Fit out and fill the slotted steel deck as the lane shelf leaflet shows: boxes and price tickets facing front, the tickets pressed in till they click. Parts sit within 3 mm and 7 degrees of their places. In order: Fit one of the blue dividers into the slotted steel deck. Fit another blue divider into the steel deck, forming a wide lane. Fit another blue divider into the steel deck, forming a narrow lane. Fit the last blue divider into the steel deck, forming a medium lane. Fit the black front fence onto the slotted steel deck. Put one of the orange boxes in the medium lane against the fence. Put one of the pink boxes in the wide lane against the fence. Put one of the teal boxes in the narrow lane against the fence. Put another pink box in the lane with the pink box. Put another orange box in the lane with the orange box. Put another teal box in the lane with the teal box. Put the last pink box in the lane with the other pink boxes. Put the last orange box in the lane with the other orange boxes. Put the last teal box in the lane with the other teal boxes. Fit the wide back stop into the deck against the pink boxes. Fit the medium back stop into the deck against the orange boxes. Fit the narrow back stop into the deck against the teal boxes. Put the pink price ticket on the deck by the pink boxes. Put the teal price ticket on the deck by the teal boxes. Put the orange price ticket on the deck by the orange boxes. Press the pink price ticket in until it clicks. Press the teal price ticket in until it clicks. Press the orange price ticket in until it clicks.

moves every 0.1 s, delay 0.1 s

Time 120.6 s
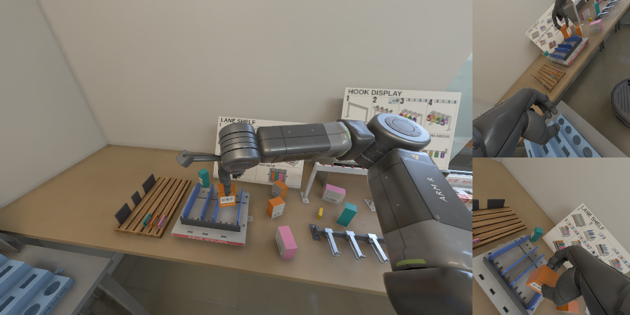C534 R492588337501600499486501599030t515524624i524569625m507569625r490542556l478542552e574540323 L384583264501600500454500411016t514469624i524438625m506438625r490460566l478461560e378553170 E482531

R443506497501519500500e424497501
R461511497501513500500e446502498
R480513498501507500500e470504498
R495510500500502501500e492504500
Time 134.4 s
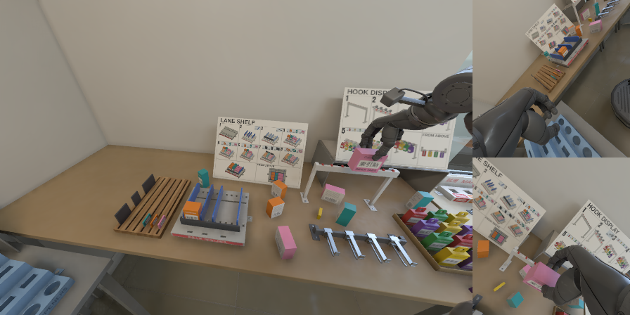C534 R597562348500600500514499599030t514524624i524569625m507570625r490543556l478541551e631560272 L384583264500600500454500411016t514469624i524438625m506438625r490460566l478461560e377553170 E482531

R431500491e486478527
R431499490500499500500e483473531
R432499491
R431500490
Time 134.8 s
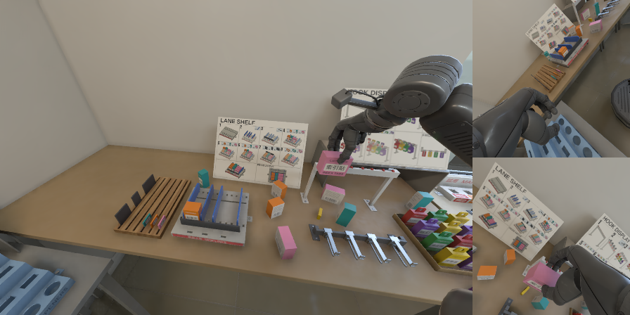C534 R570562344500600501514499599030t514524624i524569625m507570625r490543556l478541551e626552283 L384583264500600500454500411016t514469624i524438625m506438625r490460566l478461560e377553170 E482531

R432500491
R432499491e460468539
R432499490e454465536
R432499490
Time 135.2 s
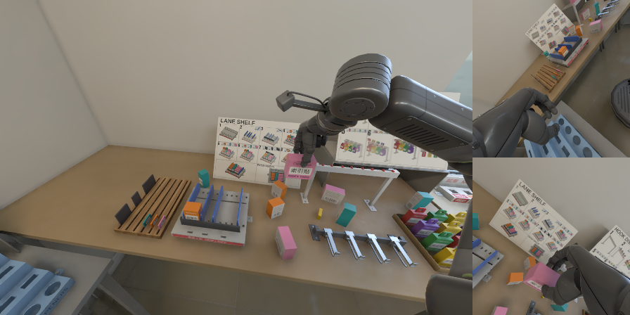C534 R544563339501600501514499599030t514524624i524569625m507570625r490543556l478541551e613540299 L384584264500600500454500411016t514469624i524438625m506438625r490460566l478461560e377553170 E482531

R432499490e445465528
R432500490e442465522
R434500490e440470518
R440507490e442481516
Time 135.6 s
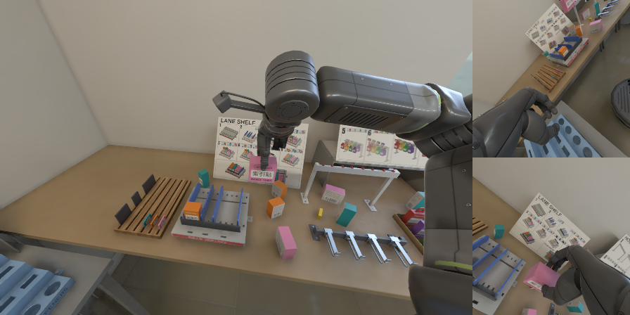C534 R517562335501600500513499599030t514524624i524569625m507570625r490543556l478541551e591526310 L384583264501600500454500411016t514469624i524438625m506438625r490460566l478461560e378553170 E482531

R448518492e449492515
R467537496e466507515
R484552499e482519516
R497561500t502513497e493525515
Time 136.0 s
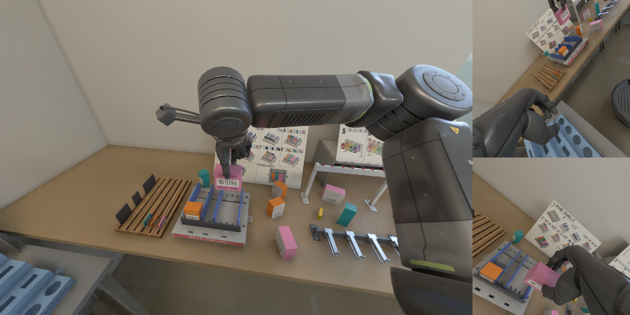C534 R496569332501600500514499599030t514524624i524569625m507570625r490543556l478541551e571522317 L384584264501600500454500411016t514469624i524438625m506438625r490460566l478461560e378553170 E482531

R501558500
R502543500
R501527500
R501513500
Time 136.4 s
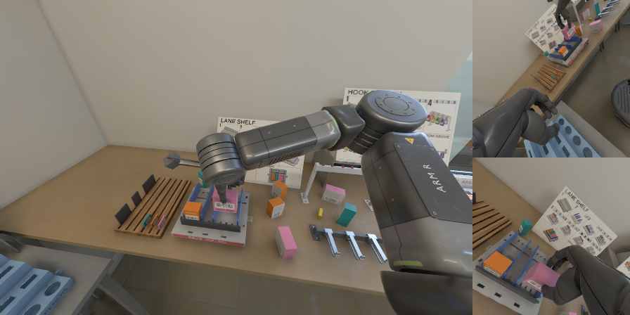C534 R495593331500600500514500599030t515524624i524569625m507570625r490543556l478541551e568532322 L384583264501600500454500411016t514469624i524438625m506438625r490460566l478461560e378553170 E482531

hold
hold
hold
hold
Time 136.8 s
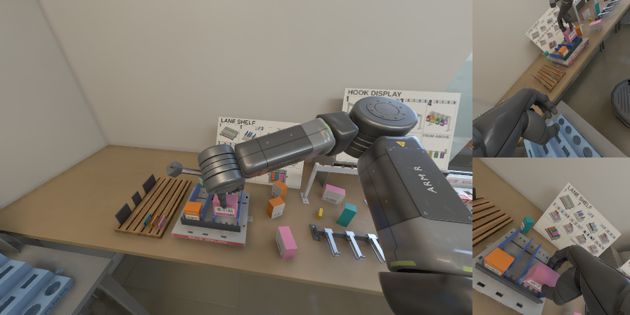C534 R495595331500600500513500599030t515524624i524569625m507570625r490543556l478541551e568533323 L384584264501600500454500411016t514469624i524438625m506438625r490460566l478461560e378553170 E482531

hold
R502499500
hold
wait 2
R502504501499500501500
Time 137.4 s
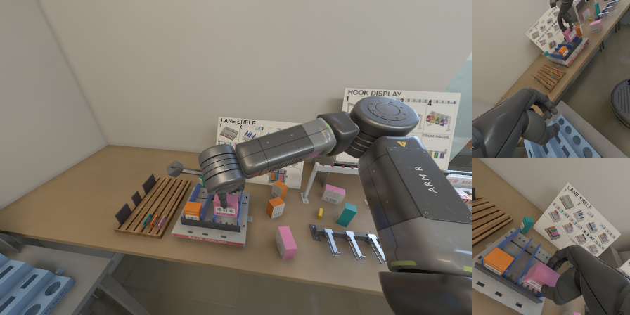C534 R495595331500600500513500599030t515524624i524569625m507570625r490543556l478541551e568533322 L384584264501600500454500411016t514469624i524438625m506438625r490460566l478461560e378553170 E482531

R502509502498500501500
R502513502
R501512501
R501508500
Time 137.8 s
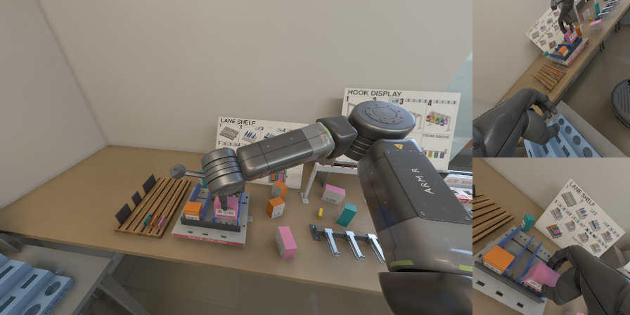C534 R495599332500600499513501599030t515524624i524569625m507570625r490543556l478541551e569535323 L384584264501600500454500411016t514469624i524438625m506438625r490460566l478461560e378553170 E482531

hold
hold
hold
E492506
E471524
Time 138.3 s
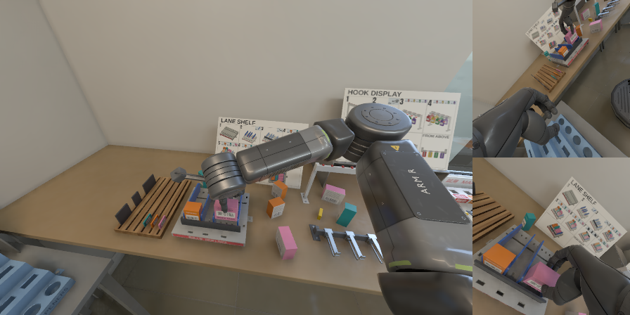C534 R495600332500600499513501599030t515524624i524569625m507570625r490543556l478541551e568536324 L384584264501600500454500411016t514469624i524438625m506438625r490460566l478461560e378553170 E482531

E445544
E430556
E437550
hold
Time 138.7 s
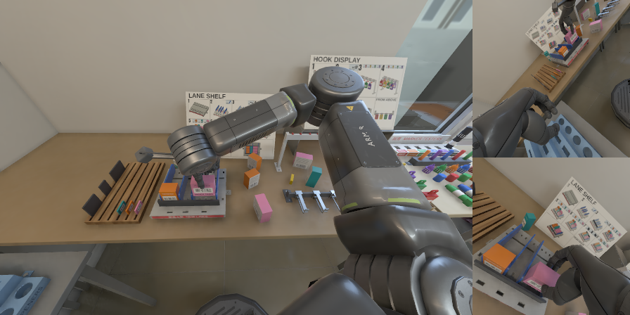C543 R474597329500600499493501600030t515524624i524569625m507570625r490543556l478541551e547533336 L379580240501600500474500404016t514469624i524438625m506438625r490460566l478461560e392550147 E470540

hold
hold
hold
hold
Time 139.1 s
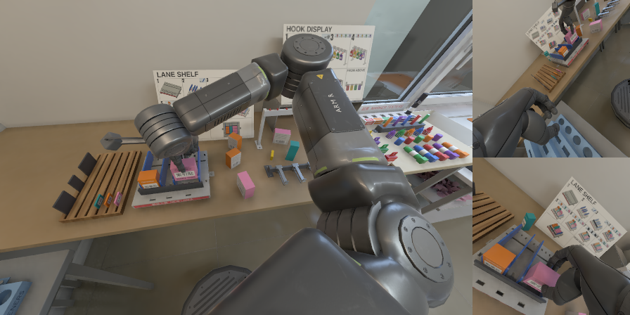C547 R464595327500600499483501598030t515524624i524569625m507570625r490543556l478541551e536531341 L379578229501600500483500401016t514469624i524438625m506438625r490460566l478461560e401548137 E464545

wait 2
R500505500
R500511499
R501518498e494506501
R501519498500501501500
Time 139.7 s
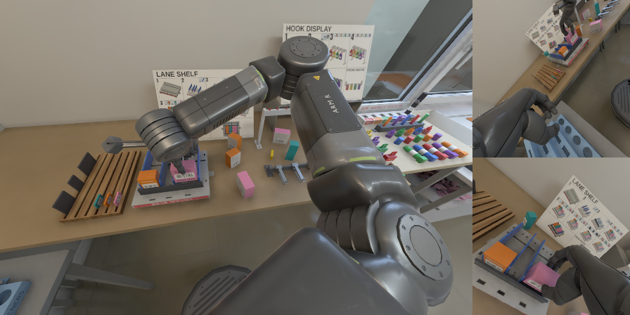C547 R464598326500600499483501598030t515524624i524569625m507570625r490543556l478541551e535532341 L378578229501600500483500401016t514469624i524438625m506438625r490460566l478461560e401548137 E464545

R502517498
R502512499t501510498i499495499m500496499
R501506500t500503500i500498500m500499500
Rt500499500i500501500m500501500
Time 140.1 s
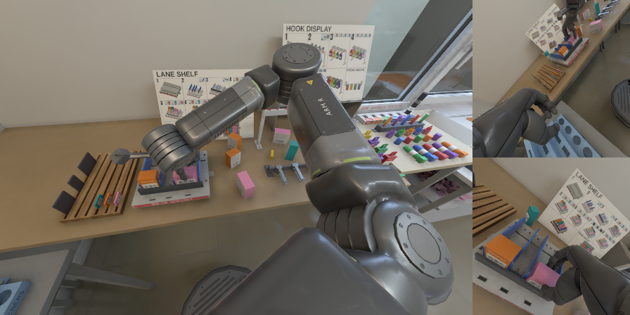C547 R464604326499600499483501599031t515524624i524570625m507570625r490543556l478541551e534535342 L378579229501600500483500401016t514469624i524438625m506438625r490460566l478461560e401548137 E464545

Rt500499500i500501500m500501500
Rt500498500i500502500m500502500
Rt500498500i500503500m500502500
Rt500495500i500505500m500505500r500499501l500499501
Ri500504500m500504500r500499502l501497503
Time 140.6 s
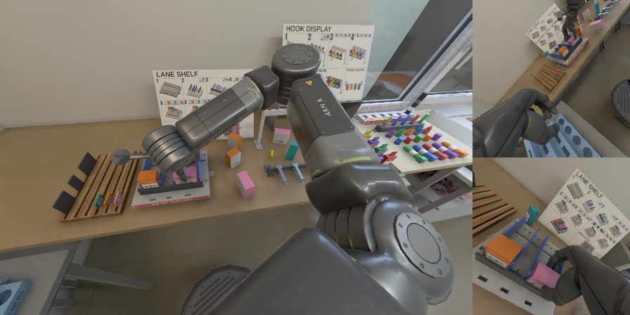C547 R464605326499600499483501599038t515520625i524574625m507573625r490543556l478541551e533536342 L378579229501600500483500401016t514469624i524438625m506438625r490460566l478461560e401548137 E464545

Rt500497500r500498506l501498505
Rr500499504
R501498501r500497504l500500503
R501491501r500498504l500501503
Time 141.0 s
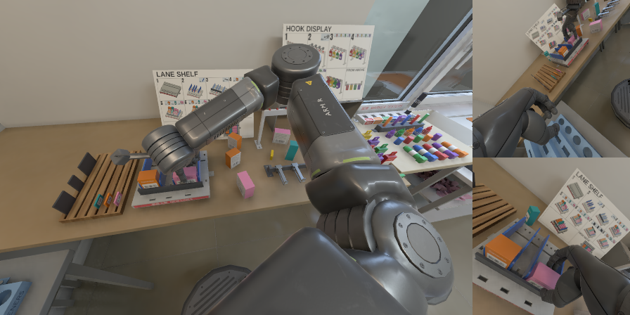C547 R464605326499600499483501599044t515517625i524576625m507576626r490541561l479539555e533536342 L378578229501600500483500401016t514469624i524438625m506438625r490460566l478461560e401548137 E464545

R503483501t500498500i499502500m500502500
R513475505500503500500t500496500i499504500m500504500l500500503
R526472510500506500500r500501501
R544479517499511500500i500502500r500501501e545489499
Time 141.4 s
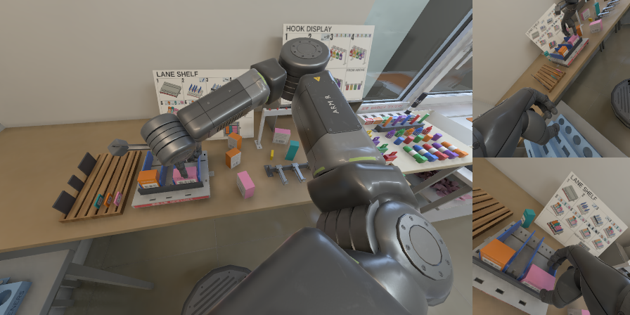C547 R468596327499600499487501599050t515514625i523579625m507579626r490539565l478539559e540532342 L379579229501600500483500401016t514469624i524438625m506438625r490460566l478461560e401548137 E464545

R558489522499514500500r500501501
R566496526500517500500
R568497526500517499500
R567497526500517499500e565513486
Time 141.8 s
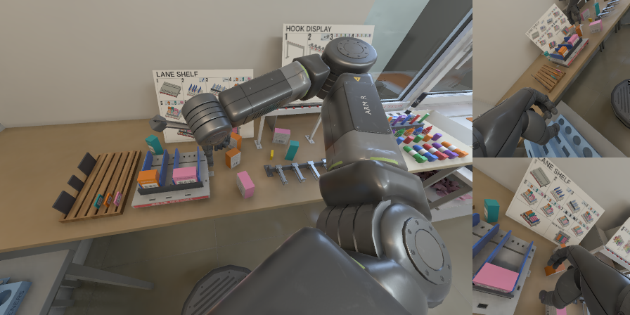C547 R489593335498600499505501600051t515514625i524579625m507580626r490540566l478539559e557532341 L379578229501600500483500401016t514469624i524438625m506438625r490460566l478461560e401548137 E464545

R566497526500517499500e565516481
R566498526500517499500e564521476
R567498526500517499500e561525471
R567497526501517499500
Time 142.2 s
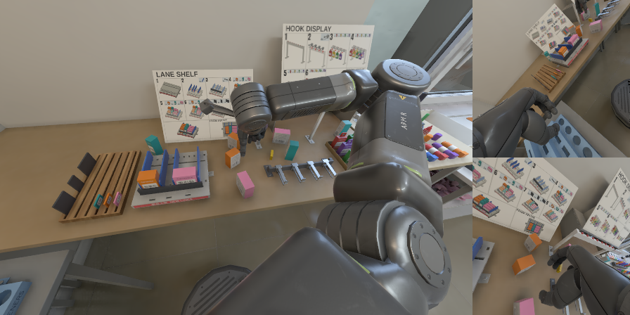C547 R518592347498600499531502595051t515514625i524579625m507580626r490540566l478539559e590541331 L378578228501600500483500401016t514469624i524438625m506438625r490460566l478461560e401548137 E464545

R566497526501517499500
R566497526500517499500
R566498527500517499500
R566497527500517499500
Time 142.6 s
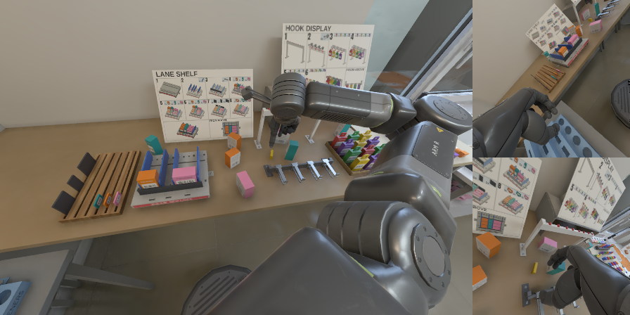C547 R541591355498600499549502587051t515514625i524579625m507580626r490540566l478539559e604551320 L378578228501600500483500401016t514469624i524438625m506438625r490460566l478461560e401548137 E464545

R565497526501517499500
R565497526501517499500e516522473
R566498527500517499500
R566497528500517499500
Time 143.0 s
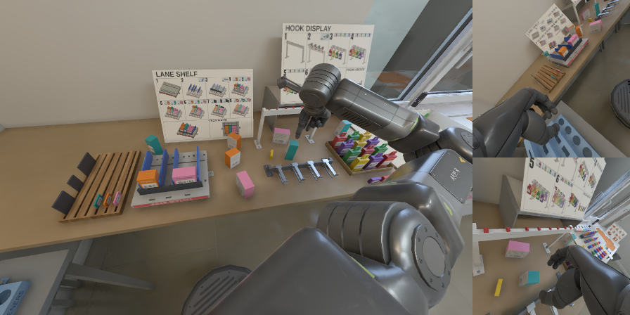C547 R570590366498600499570502571051t515514625i524579625m507580626r490540566l478539559e615563305 L378578228501600500483500401016t514469624i524438625m506438625r490460566l478461560e400548137 E464545

R566497527501517499500
R565496527501517498500e504507491
R565496527501517498500
R565496528501517499500
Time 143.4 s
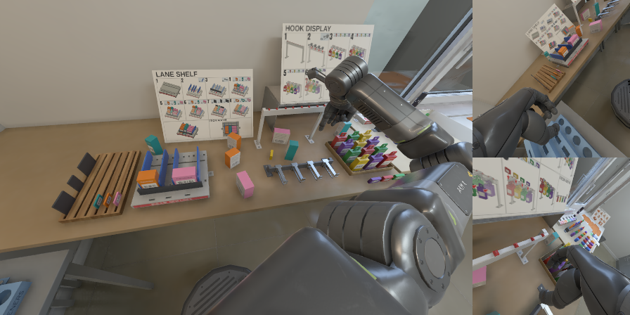C547 R593589375499600499583501556051t515514625i524579625m507580626r490540566l478539559e617565301 L378578229500600500483500401016t514469624i524438625m506438625r490460566l478461560e400548137 E464545

R565497527501517499500
R565496527501517499500
R564496528500517498500
R559499530500516498500
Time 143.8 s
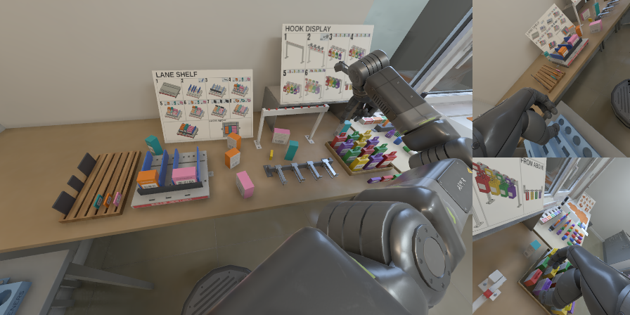C547 R623589386498600499595502532051t515514625i524579625m507580626r490540566l478539559e615562305 L378578229500600500483500401016t514469624i524438625m506438625r490460566l478461560e400548137 E464545

R551504533501514498500
R531514539501509498500
R511523542501505498500
R498522536
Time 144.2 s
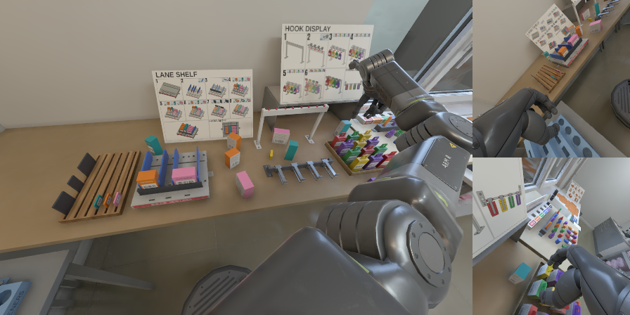C547 R637593398499600499598502519051t515514625i524579625m507580626r490540566l478539559e610556313 L378578229500600500483500401016t514469624i524438625m506438625r490460566l478461560e400548137 E464545

R495515526
R495506514502500499500
hold
hold
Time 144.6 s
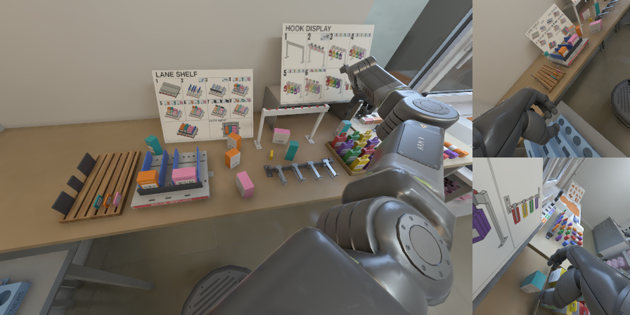C547 R637599406500600500598500518051t515514625i524579625m507580626r490540566l478539559e601552323 L378578228500600500483500401016t514469624i524438625m506438625r490460566l478461560e400548136 E464545

hold
hold
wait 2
R497499500
hold
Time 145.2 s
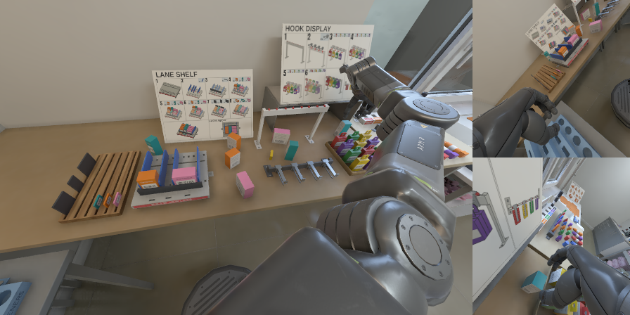C547 R636599406500600500598500518051t515514625i524579625m507580626r490540566l478539559e601552323 L378578228500600500483500401016t514469624i524438625m506438625r490460566l478461560e400548137 E464545

R497499500
R498499501
hold
hold
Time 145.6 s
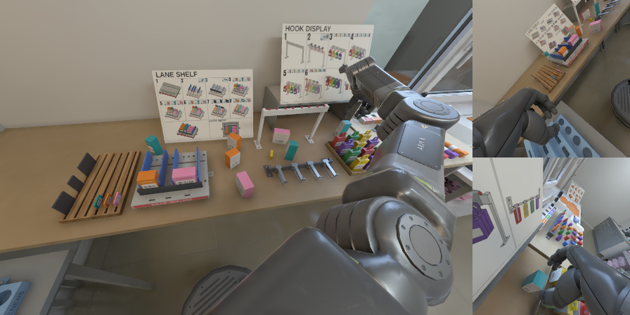C547 R636599406500600500598500518051t515514625i524579625m507580626r490540566l478539559e601552323 L378578228500600500483500401016t514469624i524438625m506438625r490460566l478461560e400548137 E464545

R499505501499502500500
R500511502499505500500
R501518502499505500500
R500520502500503500500
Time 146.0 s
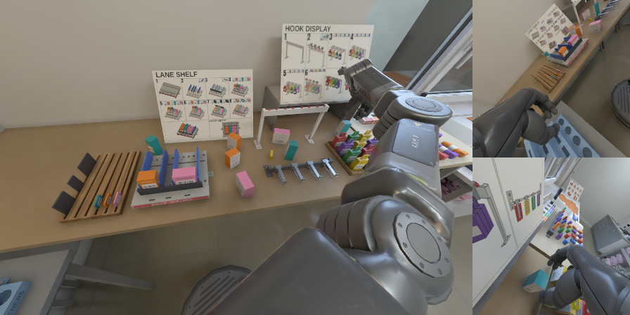C547 R636603407500600499599500513051t515514625i524579625m507580626r490540566l478539559e598552326 L378578228500600500483500401016t514469624i524438625m506438625r490460566l478461560e400548137 E464545

R500518501
R499513500t500503500i500497500m500497500
R499506500t500509500i500492500m500491500
Rt500512500i500488500m500488500
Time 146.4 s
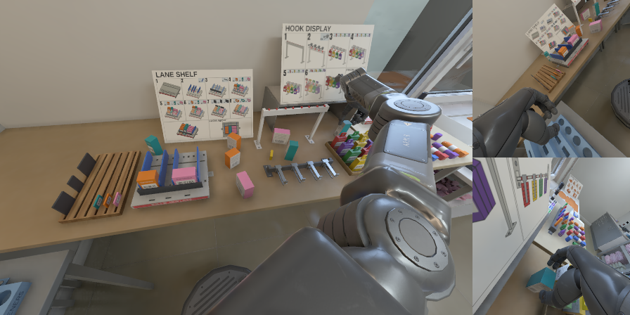C547 R636609407500600500599500512045t515516625i524576626m507577626r490540566l478539559e597554326 L378578228500600500483500401016t514469624i524438625m506438625r490460566l478461560e400548137 E464545

R498499500t500512500i500488500m500488500
Rt501503499i500498499m499498499
R499499500t501507498i500498499m499498498r500500499l501500499
Rt501513496i499496498m499496497r500500497l501500497
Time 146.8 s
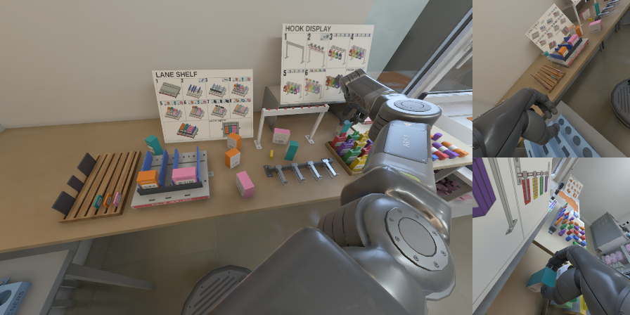C547 R636609407500600500599500512033t515522625i524569625m506570626r490540566l478539559e598554326 L378578228500600500483500401016t514469624i524438625m506438625r490460566l478461560e400548137 E464545

Rt501514497i499494499m500494498
Ri499493498m500493498r500500497
Rr500500497l501501498
Rl501501498
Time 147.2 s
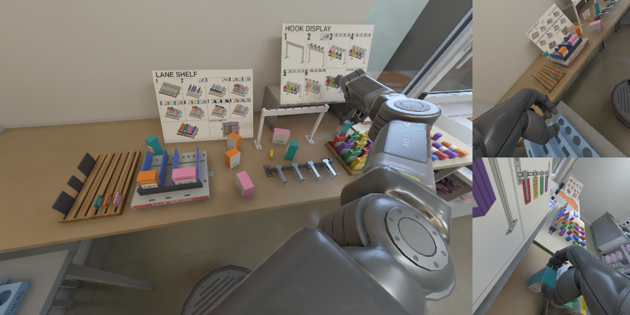C547 R636609407500600500599500512030t515524624i523569625m506569625r490540562l479539557e597554326 L378578228500600500483500401016t514469624i524438625m506438625r490460566l478461560e400548137 E464545

Rr500500497l500501498
hold
Rt500513497i500494499r500501497l500500498
hold
Rl500501498
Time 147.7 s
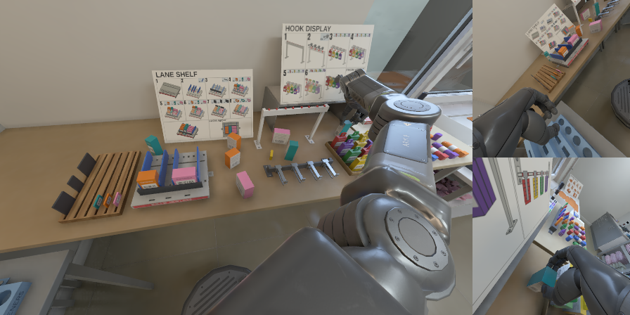C547 R636609407500600500599500512030t515524624i524569625m506569625r490541558l479540553e597554326 L378578228500600500483500401016t514469624i524438625m506438625r490460566l478461560e400548137 E464545

hold
Ri499494499r499501499l500501498
hold
hold
R499495500r500501499
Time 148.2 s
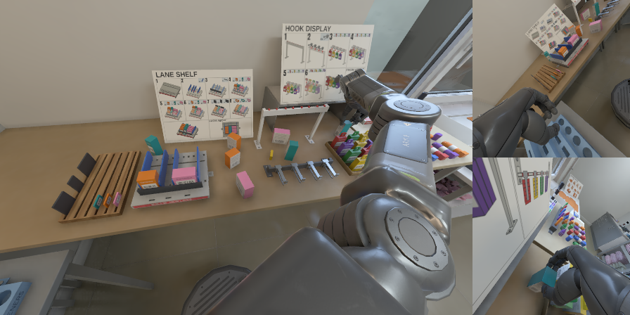C547 R636609407500600500599500512030t514524624i524569625m506569625r490542557l478541551e597554326 L378578228500600500483500401016t514469624i524438625m506438625r490460566l478461560e400548137 E464545

R499489500
R499480499
R498471499
R495456498500497500500e505487494 Le500500501
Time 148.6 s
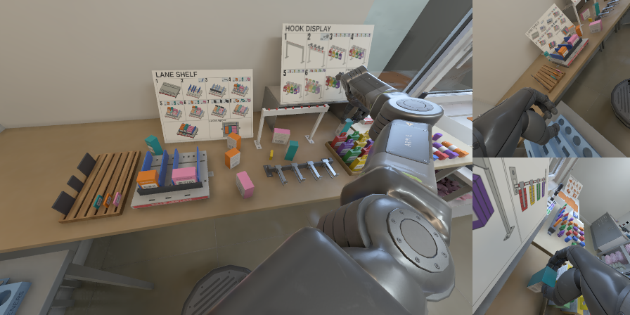C547 R636604407500600500599501513030t514524624i524569625m506569625r490542556l478541551e598553325 L378578228500600500483500401016t514469624i524438625m506438625r490460566l478461560e400548136 E464545

R490443497500494500500
R484435493500489500500
R477435490500484499500
R469439486500478499500
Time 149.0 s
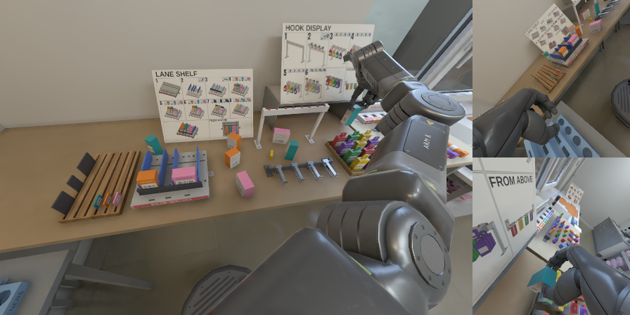C547 R632582405499600500597501523030t514524624i524569625m506569625r490542556l478541551e603548321 L378578228500600500483500401016t514469624i524438625m506438625r490460566l478461560e400548136 E464545

R462443484500473500500
R455450481499468500500
R449456479499464500500
R446465477499462500500
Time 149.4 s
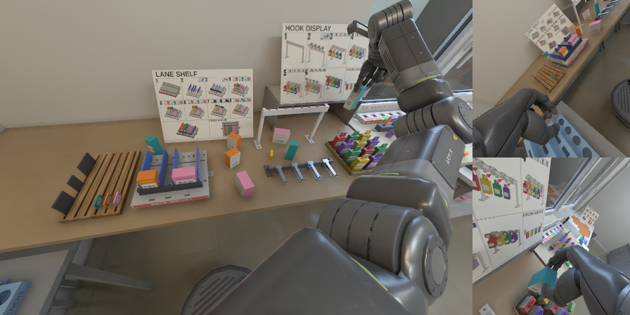C547 R617560398500600500582500558030t514524624i524569625m506569625r490542556l478541551e608551316 L378578228500600500483500401016t514469624i524438625m506438625r490460566l478461560e400548137 E464545

R445471477499461500500
R444477476500460500500
R444482477500460500500
R444486477499460500500
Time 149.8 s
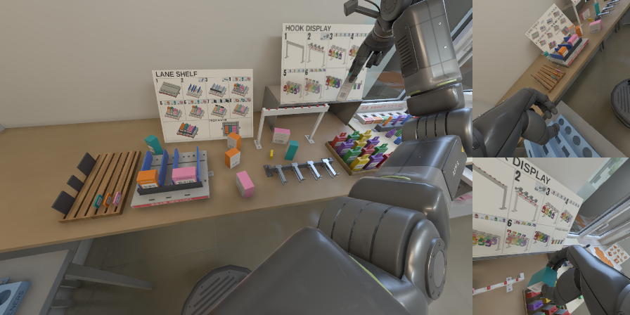C547 R599551390501600500548499588030t514524624i524569625m506569625r490542556l478541551e609553314 L378578228500600500483500401016t514469624i524438625m506438625r490460566l478461560e400548137 E464545

R444489477499460500500
R443492477499460501500
R444494477499460501500
R444496477499460501500
